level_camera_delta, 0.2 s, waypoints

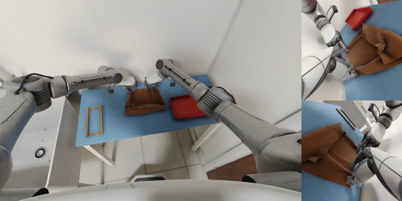R 4 739 591, -4 98 20, -99 -1 -13, 17, tips 14 25 135, 16 70 136, 7 47 80, -11 43 71. L -126 732 570, -3 98 20, -98 1 -20, 0, tips 17 -40 135, 18 -55 136, 7 -48 68, -11 -47 60. Base. Head -3 56. Camera 756, 0 83 56, 100 0 0

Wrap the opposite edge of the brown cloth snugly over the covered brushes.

R500502500500500499488t502508499i501492500m500500500r500500500 L500500500t502482494i503517493m500501501r500500500 B500500500 E501500
